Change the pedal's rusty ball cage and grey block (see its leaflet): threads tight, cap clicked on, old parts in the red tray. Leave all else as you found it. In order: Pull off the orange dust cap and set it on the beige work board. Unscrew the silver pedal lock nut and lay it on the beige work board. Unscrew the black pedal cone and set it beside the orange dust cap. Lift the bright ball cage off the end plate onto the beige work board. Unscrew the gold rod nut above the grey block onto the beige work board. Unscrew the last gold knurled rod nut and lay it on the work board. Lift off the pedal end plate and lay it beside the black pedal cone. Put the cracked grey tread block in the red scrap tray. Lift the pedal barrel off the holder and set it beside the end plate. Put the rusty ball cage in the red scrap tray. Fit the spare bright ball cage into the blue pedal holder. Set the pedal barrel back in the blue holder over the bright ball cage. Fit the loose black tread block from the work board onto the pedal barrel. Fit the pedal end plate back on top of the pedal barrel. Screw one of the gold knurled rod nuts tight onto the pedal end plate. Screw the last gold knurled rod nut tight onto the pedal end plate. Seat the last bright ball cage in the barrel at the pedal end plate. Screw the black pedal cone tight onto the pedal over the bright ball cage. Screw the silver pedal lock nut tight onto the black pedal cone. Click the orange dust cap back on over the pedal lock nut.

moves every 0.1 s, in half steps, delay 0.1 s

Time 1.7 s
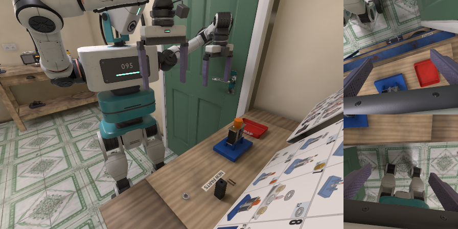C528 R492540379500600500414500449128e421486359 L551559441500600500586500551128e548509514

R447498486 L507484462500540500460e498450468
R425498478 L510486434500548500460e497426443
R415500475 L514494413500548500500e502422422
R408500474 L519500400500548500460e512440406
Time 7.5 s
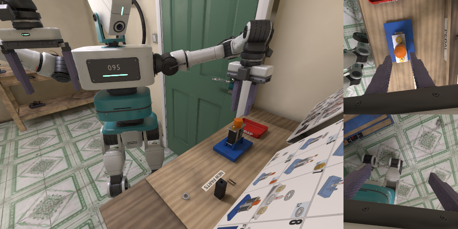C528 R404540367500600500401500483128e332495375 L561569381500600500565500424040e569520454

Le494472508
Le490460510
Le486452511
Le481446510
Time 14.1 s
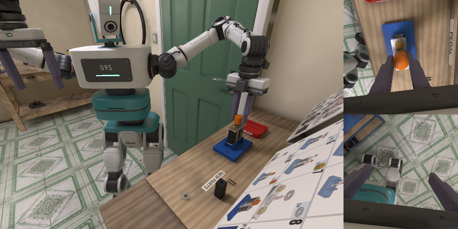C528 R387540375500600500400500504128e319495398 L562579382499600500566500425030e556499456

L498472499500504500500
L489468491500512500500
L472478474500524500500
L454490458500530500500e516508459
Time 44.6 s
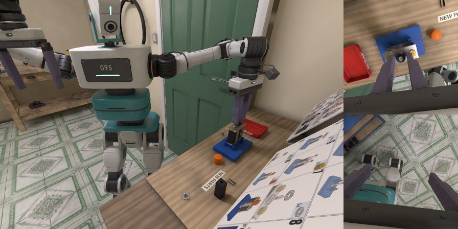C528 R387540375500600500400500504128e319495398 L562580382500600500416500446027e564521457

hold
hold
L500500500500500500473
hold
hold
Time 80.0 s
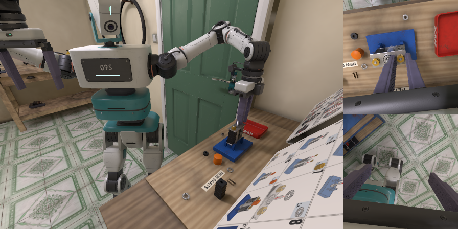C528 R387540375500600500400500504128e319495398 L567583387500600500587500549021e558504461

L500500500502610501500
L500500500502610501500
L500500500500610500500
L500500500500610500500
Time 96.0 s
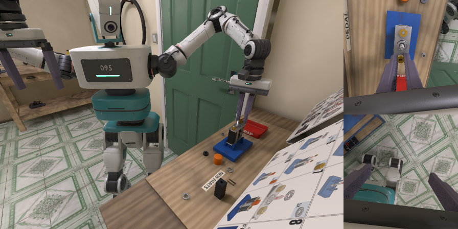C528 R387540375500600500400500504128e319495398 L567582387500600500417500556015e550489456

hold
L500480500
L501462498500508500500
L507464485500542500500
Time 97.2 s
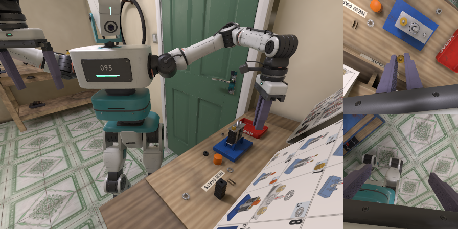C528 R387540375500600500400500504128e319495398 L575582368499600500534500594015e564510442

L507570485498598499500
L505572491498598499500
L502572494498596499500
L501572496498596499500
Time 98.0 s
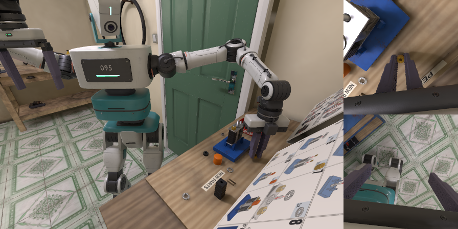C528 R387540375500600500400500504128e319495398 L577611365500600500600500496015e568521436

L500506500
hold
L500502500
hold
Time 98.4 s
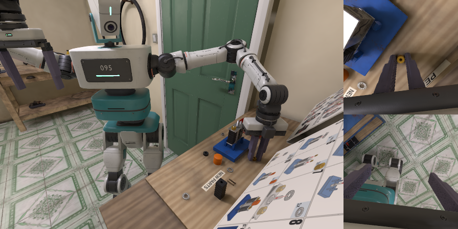C528 R387540375500600500400500504128e319495398 L577613365500600500600500495020e568521436

hold
hold
L500476500500516500500
L500452500500536500500
L499436502500562500500
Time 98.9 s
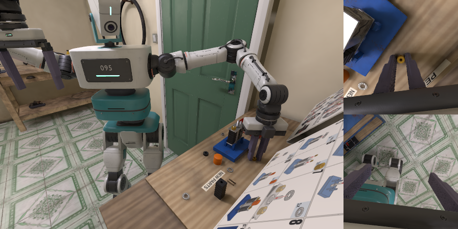C528 R387540375500600500400500504128e319495398 L577609365500600500599500486020e567520437

L496432502502582501500
L496428502502592501500
L495428503500594500500
L489430507500594500500
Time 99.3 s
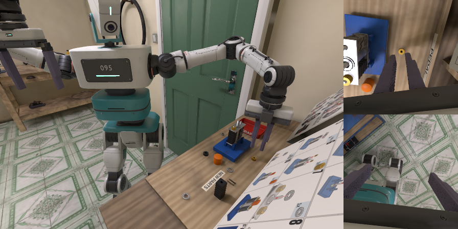C528 R387540375500600500400500504128e319495398 L576594365500600500573500432020e567517440

L485430509500594500500
L483432512500594500500
L475440515500594500500
L464456522500594500500
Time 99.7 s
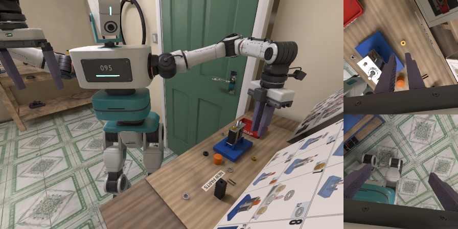C528 R387540375500600500400500504128e319495398 L573579368500600500511500401020e566515443

L457472527500594500500
L448488532500594500500
L444498534502594501500
L453508529502590501500
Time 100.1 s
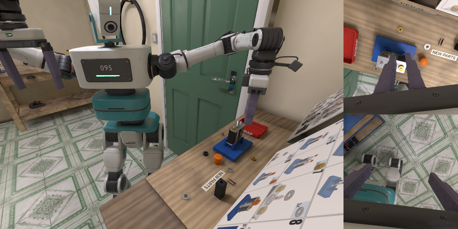C528 R387540375500600500400500504128e319495398 L562574374500600500443500418020e564514450

L469514519502578501500
L485512509500546500500
L496504502500516500500
hold
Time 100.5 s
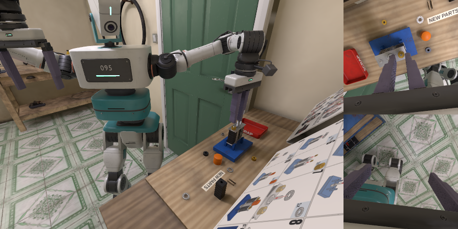C528 R387540375500600500400500504128e319495398 L557576377501600500412500452020e564514452

L500500500
L500504500
L500518500
L500532500
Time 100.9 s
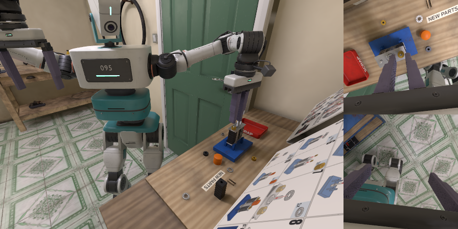C528 R387540375500600500400500504128e319495398 L557577377500600500412500452020e564514452

L500534500
L499528502
L499516502
hold
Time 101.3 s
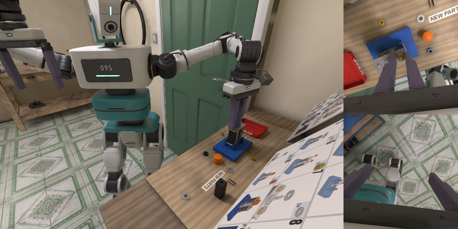C528 R387540375500600500400500504128e319495398 L556583378500600500412500452020e564514452

hold
L500500500499500502480
hold
hold
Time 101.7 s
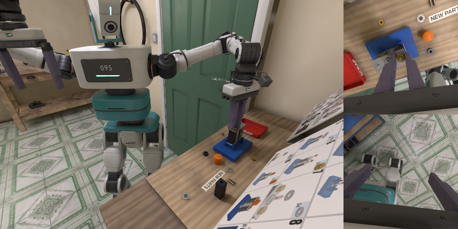C528 R387540375500600500400500504128e319495398 L557583378500600500412500452020e564514453

L500500497
hold
hold
L500500500500500500500
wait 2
L500500500500498500500
L500500500500488500500
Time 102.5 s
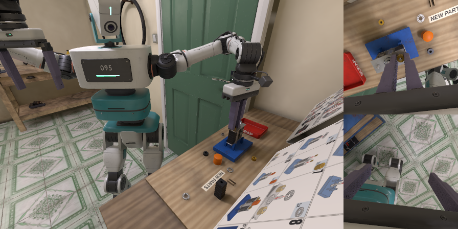C528 R387540375500600500400500504128e319495398 L556583378500600500412500452015e564514453

L500500500500448500500
L500500500500408500500
L500500500500392500500
L500500500502390501500
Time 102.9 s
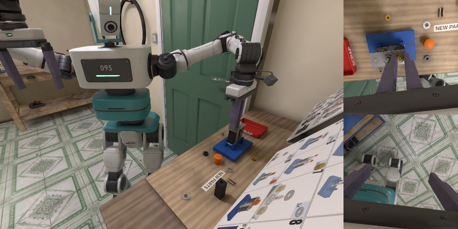C528 R387540375500600500400500504128e319495398 L556583378500600500443499418015e563512453

L500500500502390501500
L500500500501390498500
L500500500501390498500
L500500500500390500500
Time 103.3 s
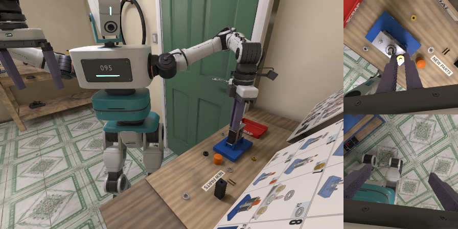C528 R387540375500600500400500504128e319495398 L556583377500600500522500403015e562508452

L502500501502388501500
L502500501502388501500e491472495
L500500500500390500500
L499502502501390498500
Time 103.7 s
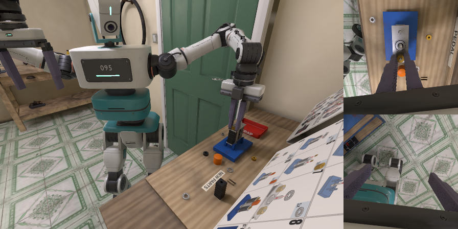C528 R387540375500600500400500504128e319495398 L557583377500600500588500452015e560503452

L499502502502390501500
L500500500502390501500
L500500500500390500500
L500500500500390500500e481466492
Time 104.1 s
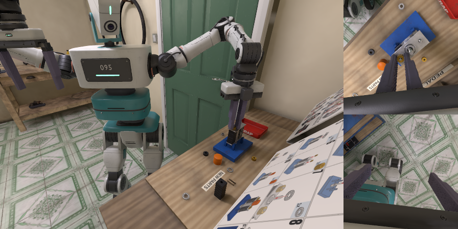C528 R387540375500600500400500504128e319495398 L557583377500600500595500532015e557497450

L500500500500390500500
L500500500500388500500
L498500499500390500500
L498500499500390500500e474460484
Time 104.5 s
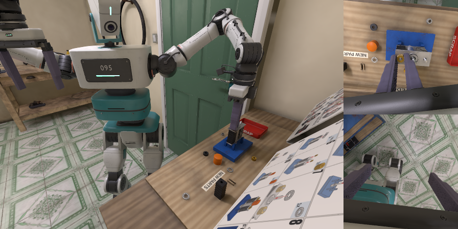C528 R387540375500600500400500504128e319495398 L557583378500600500540500592015e553490448

L498500499499390502500e479470488
L498500499500390500500e491486495
L498500499500390500500e498498499
L498500499500398500510e499498502
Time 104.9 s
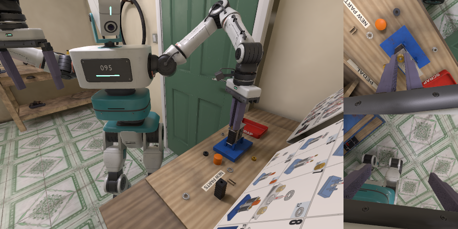C528 R387540375500600500400500504128e319495398 L557583378500600501459499591015e550485445

L498500499499438502505
L498500499499490502500
L498500499500546500500
L498502499500590500500
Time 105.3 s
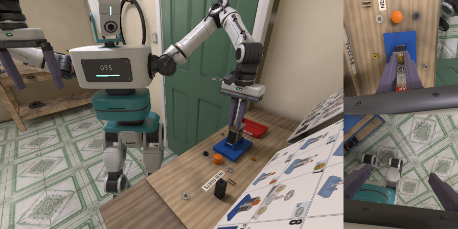C528 R387540375500600500400500504128e319495398 L557583378500600500434499575020e551486446

L500502500499608502500
L502500501499612502500
L502500501500610500500
L500500500498610499500
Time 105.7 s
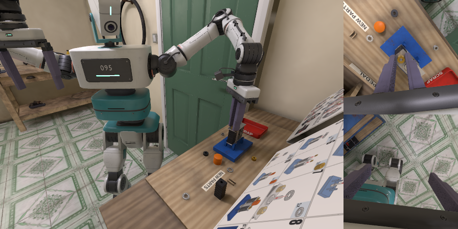C528 R387540375500600500400500504128e319495398 L556583378499600500507500600020e556495450

L500500500500610500500
L500500500500610500500
L501500498500610500500
L500500500500610500500
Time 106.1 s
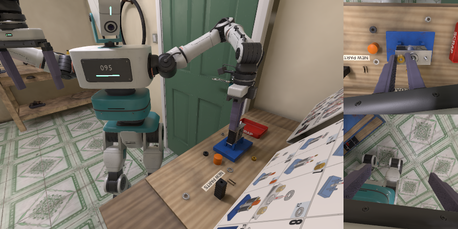C528 R387540375500600500400500504128e319495398 L556583378499600500579501562020e560503451

L500500500501610498500
L500500500500612500500
L500500500500612500500
L500500500498610499500
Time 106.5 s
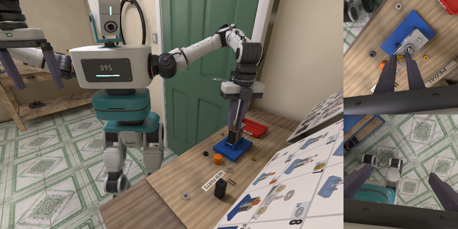C528 R387540375500600500400500504128e319495398 L557583377499600500599501483020e562508452

L499502502498610499500
L500500500500610500500
L500500500500610500500
L500500500500610500500
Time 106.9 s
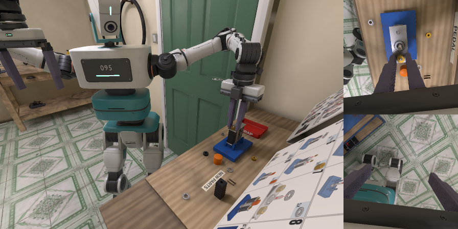C528 R387540375500600500400500504128e319495398 L556583377500600500554500416020e563511452

L500500500500610500500
L500500500500610500500
L500500500500610500500
L500500500500610500500
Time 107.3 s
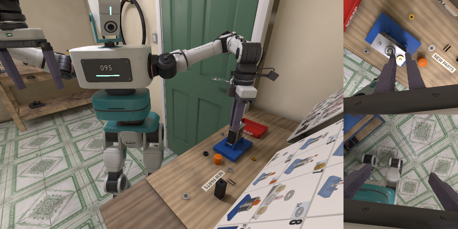C528 R387540375500600500400500504128e319495398 L556583377500600500474500403020e564514452

L500500500500610500500
L500500500500602500480
L500500500500562500500
L500500500500512500500
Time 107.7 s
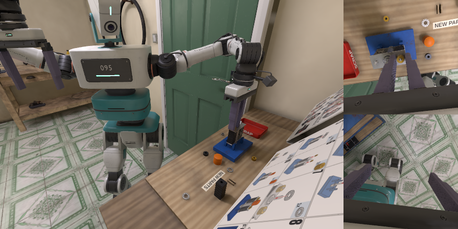C528 R387540375500600500400500504128e319495398 L556583377500600500415500448020e565516452

L500500500500454500500
L500500500500410500500
L500500500500392500500
L500500500500390500500
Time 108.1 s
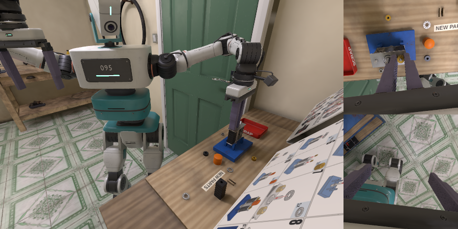C528 R387540375500600500400500504128e319495398 L557583377500600500443500418016e564514452

L500500500500390500500
L500500500500390500500
L500500500500388500500
L500502500500388500500
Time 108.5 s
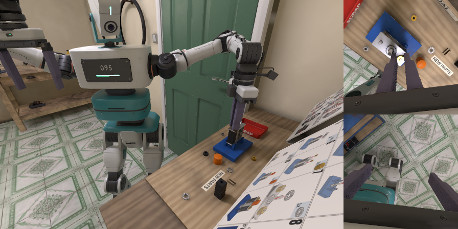C528 R387540375500600500400500504128e319495398 L557583378500600500522500403016e563511452

L500502500500390500500
L498502499500390500500
L500502500500390500500
L500502500502390501500
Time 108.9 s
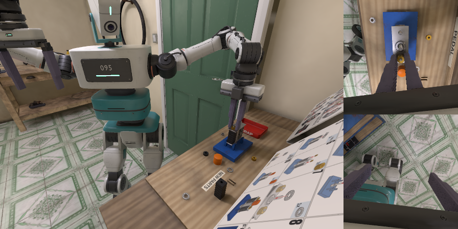C528 R387540375500600500400500504128e319495398 L557583378500600500587500451016e561507452

L500502500502390501500
L500502500500390500500
L500502500500390500500
L500502500500388500500
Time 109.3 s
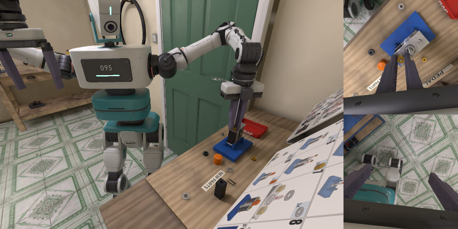C528 R387540375500600500400500504128e319495398 L557583378500600500595500531016e560502451

L500502500500388500500
L500502500499390502500
L500502500499390502500
L500502500502390501500
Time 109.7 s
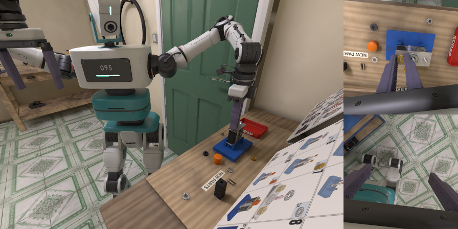C528 R387540375500600500400500504128e319495398 L556583378500600500540500592016e557496450

L500502500502390501500
L500502500500390500500
L500502500500388500500
L500502500500396500510
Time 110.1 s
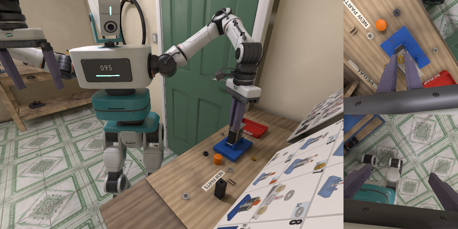C528 R387540375500600500400500504128e319495398 L556583377500600500459500591016e553489448

L500502500500438500505
L502502501500484500500
hold
hold
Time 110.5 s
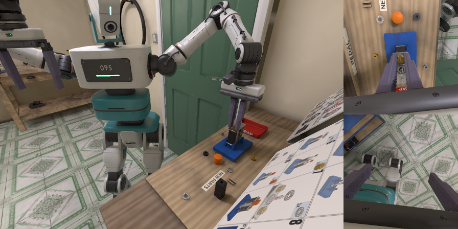C528 R387540375500600500400500504128e319495398 L556583378500600500429500570021e551487447

hold
hold
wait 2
L500500500500546500500
L500500500500592500500e520528511
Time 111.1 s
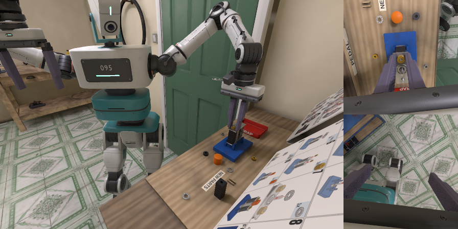C528 R387540375500600500400500504128e319495398 L557583378500600500432500574021e552488447

L500500500500608500500
L500500500500610500500
L500500500500612500500
L500500500500610500500
